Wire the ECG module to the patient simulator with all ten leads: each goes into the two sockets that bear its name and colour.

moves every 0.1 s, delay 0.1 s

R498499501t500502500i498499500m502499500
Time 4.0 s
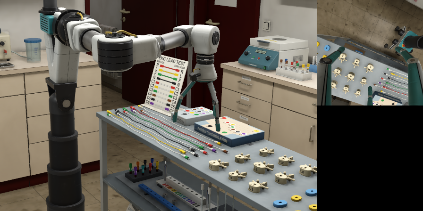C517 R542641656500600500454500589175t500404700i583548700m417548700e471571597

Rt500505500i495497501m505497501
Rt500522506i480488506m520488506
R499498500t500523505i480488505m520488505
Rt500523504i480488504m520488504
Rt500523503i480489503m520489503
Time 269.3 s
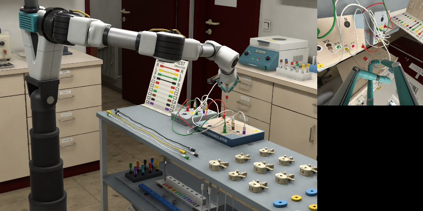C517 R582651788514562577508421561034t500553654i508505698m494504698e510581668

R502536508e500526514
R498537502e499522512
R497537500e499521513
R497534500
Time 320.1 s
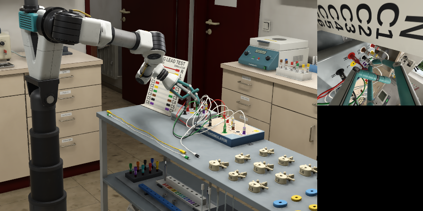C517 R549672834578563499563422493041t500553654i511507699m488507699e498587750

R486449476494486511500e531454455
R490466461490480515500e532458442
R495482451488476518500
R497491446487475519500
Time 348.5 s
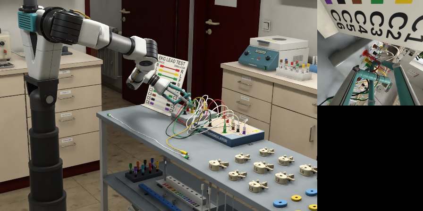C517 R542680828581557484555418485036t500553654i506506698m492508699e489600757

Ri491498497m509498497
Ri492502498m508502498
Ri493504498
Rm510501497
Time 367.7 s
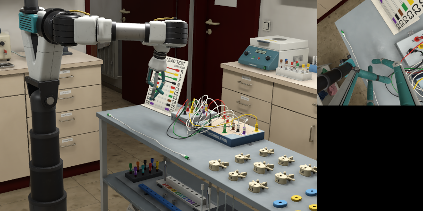C517 R488664809478595521584530455040t500553654i511506699m488507700e515575705

R431520528510523517500e496533499
R438517525509521515500e495532500
R453514518507516512500e496528497
R468508512506511508500
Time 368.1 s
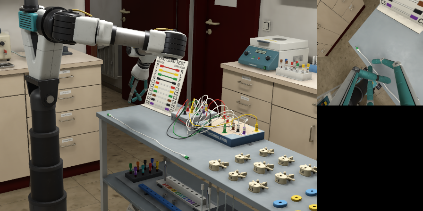C517 R466670819469587537564548440040t500553654i511506699m488507700e513585706

R476507509505508506500
R477507508504506505500e492534492
R478506509503506505500e482560488
R478506509503506505500e472578485
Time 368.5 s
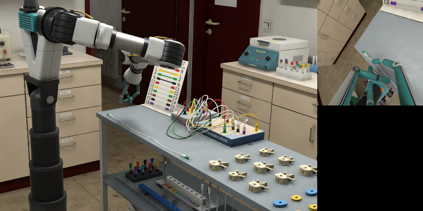C517 R457672822466583544555556438040t500553654i511506699m488507700e510597705

R478514510503507505500e463583487
R476525513503508505500e456578492
R477532515503507504500e457565497
R483532513e463549500
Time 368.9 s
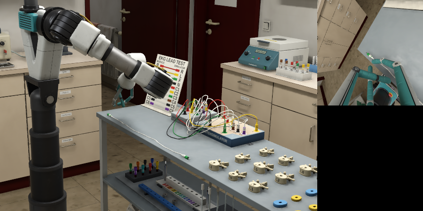C517 R450677826465580549547560435040t500553654i511506699m488507700e500619702

R491524509501502500500e473533500
R496514505e482521499
R497506502e490511499
hold
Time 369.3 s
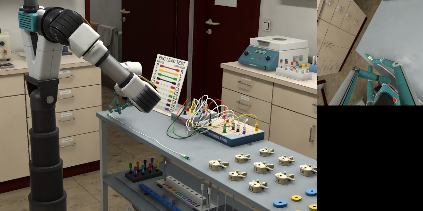C517 R447686829465579551544562435040t500553654i511506699m488507700e489634703

hold
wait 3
R500500500
hold
hold
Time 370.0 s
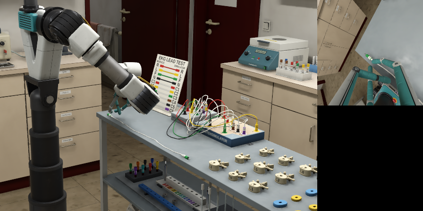C517 R447686829465579551544562435040t500553654i511506699m488507700e488635703

R499500500
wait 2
R497503503e495505501
R495507507e490510505
R492511511e482516508
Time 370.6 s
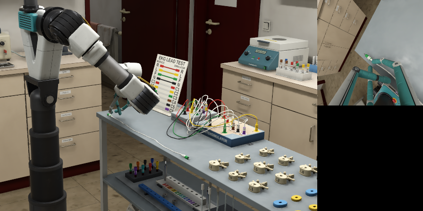C517 R448687830465579551544562435040t500553654i511506699m488507700e487636703

R491514512e478519509
R492513510e478518507
R494512507e482515504
R496510505
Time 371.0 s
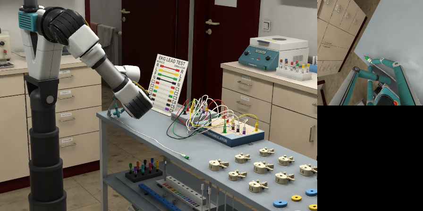C517 R445692834465579551544562435040t500553654i511506699m488507700e479642706

R496509504
hold
hold
Ri501502501m499502501
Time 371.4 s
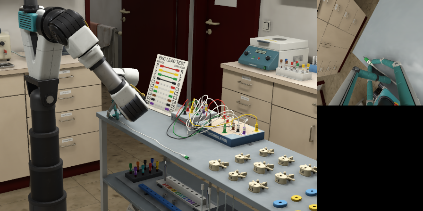C517 R444694835465579551544562435039t500553654i511505699m489505699e477644707

Ri502503502m499504501
Ri502504503m499505502
Ri488495497m513496496
Ri485493494m516493494
Ri487495494m512494495
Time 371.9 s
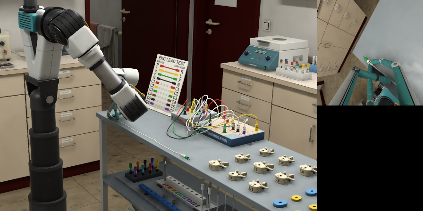C517 R444694835465579551544562435033t500553654i508502699m493503698e477644707

Ri489499496m509498496
Ri491502497m509500497
Ri492502498
R499500500
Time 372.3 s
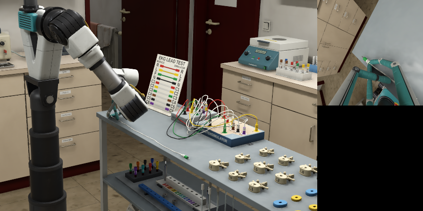C517 R444695835465579551544562435033t500553654i507502698m493503698e477644707

hold
hold
hold
hold
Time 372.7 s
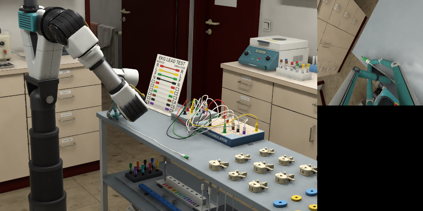C517 R444695835465579551544562435033t500553654i507502698m493503698e477644707

hold
R499500500
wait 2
R503487495498498498500
R508473489496495496500
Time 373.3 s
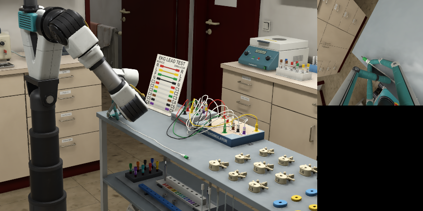C517 R444695835465579551544561435033t500553654i507502698m493503698e478644707

R516456484493492493500
R523448483490489490500
R535447488488485485500
R546452495486482481500e538448538
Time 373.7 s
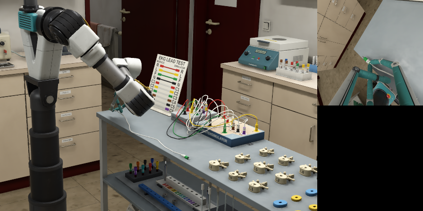C517 R451681829469586540556551435033t500553654i507503698m493503698e488633712

R553458501486481479500e534444543
R556461505486480477500
R557464506486480477500
R557465506487480477500
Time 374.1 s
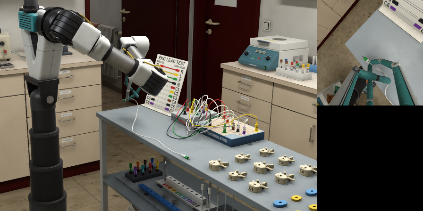C517 R472667827486597520580523445033t500553654i507503698m493503698e498614727

R557466506487481477500
R557466505487481476500
R559469505488481475500
R559473504490480475500e507462514
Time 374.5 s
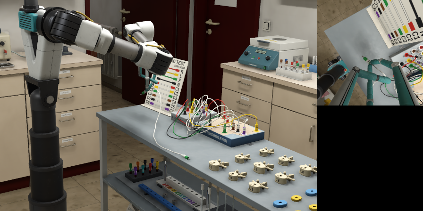C517 R494656828511599504593491465033t500553654i507503698m493503698e501599738

R563480503493480474500e508470503
R565486502496480474500e510477492
R567493501500481474500e511488483
R568497501502481474500e513492474
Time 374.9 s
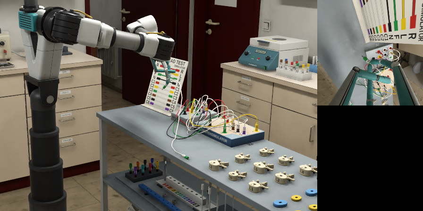C517 R519649829540592502591460490033t500553654i507503698m493503698e505589737

R567501500503480474500
R568501500503480473500
R568502500504480473500
R566504500504480475500e508507466
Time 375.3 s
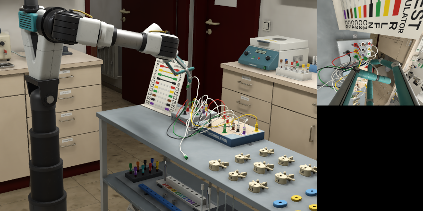C517 R546648831564575517574434508033t500553654i507504698m493503698e509589726

R554513500503483479500e505509473
R539522500502488485500
R520532500502493491500
R507535501
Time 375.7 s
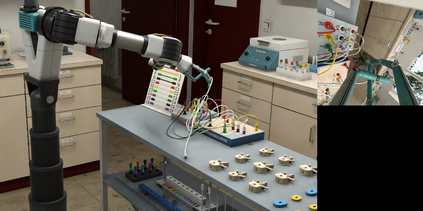C517 R565652832575558532555418518033t500553654i507504698m493503698e509594719

R500537501e493520503
R498537501e493517506
R498534500e493516506
R498528500
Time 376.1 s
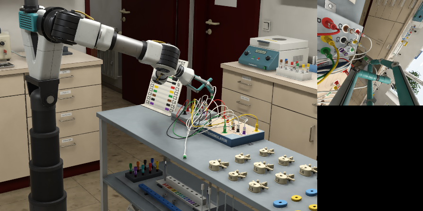C517 R567664832576555534552417518033t500553654i507504698m493503698e508599720

R499518499
R498509500
hold
hold
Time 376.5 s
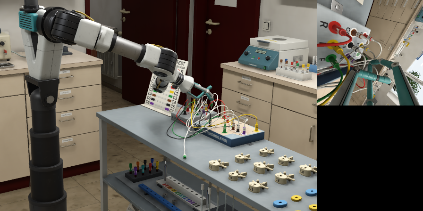C517 R567672832576555534552417518033t500553654i507504698m493503698e506603721

R499499500
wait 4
R498497500
hold
hold
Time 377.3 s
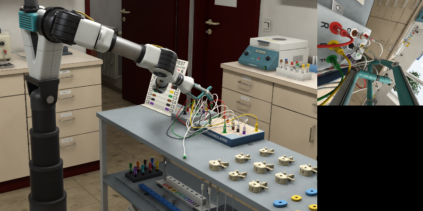C517 R566672832576556534553417518033t500553654i507504698m493503698e506603721

hold
R499500500497500501500
R498501500495500501500
R498502500493500502500
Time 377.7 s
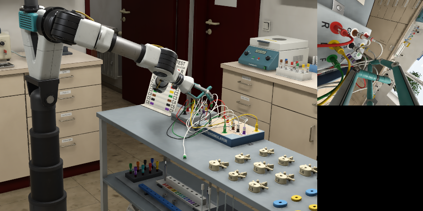C517 R567673832576557532553418520033t500553654i507504698m493503698e506602722

R497503500493500502500
R498504500
R498504500
R498504500
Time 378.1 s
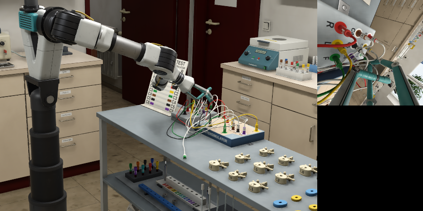C517 R566675831574560529555420525033t500553654i507504698m493503698e505602724

R498504500
R498504500
R499504500
R499503500
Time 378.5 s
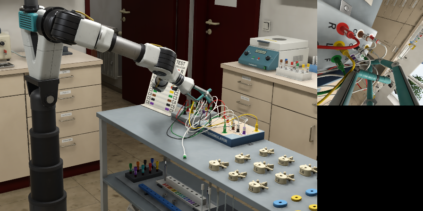C517 R566676831574560529555420525033t500553654i507504698m493503698e505603724

hold
hold
hold
hold
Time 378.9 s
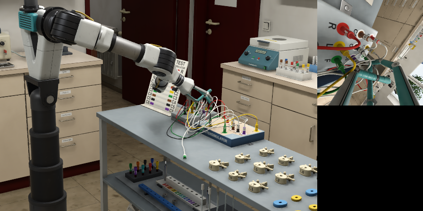C517 R566676831574560529555420525034t500553654i507505698m494504698e505603724

R497504500
R497507500
R496510499
R496512499
R496514499
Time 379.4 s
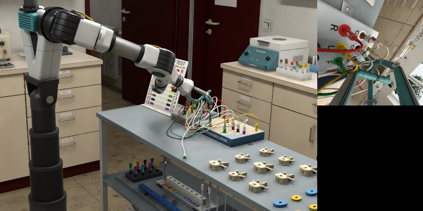C517 R565678831575560529554420525036t500553654i507508699m494507698e504604725

R496515499e497505503
R496516499
R497516499i492491496m509491496
R497515499i493489497m509488496
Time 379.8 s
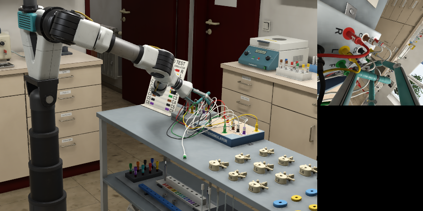C517 R565681831575559529554420525040t500554654i507511699m493511698e503605725

R497513499i492492497m509491496
R496511499
R496510499
R499504500
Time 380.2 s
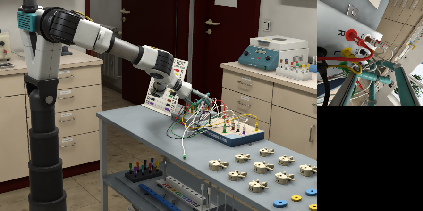C517 R564681831575559529554419525042t500554654i507513699m493513698e503606725

R501498500
R504493501
R504490502
R503492501i492496497m508496497
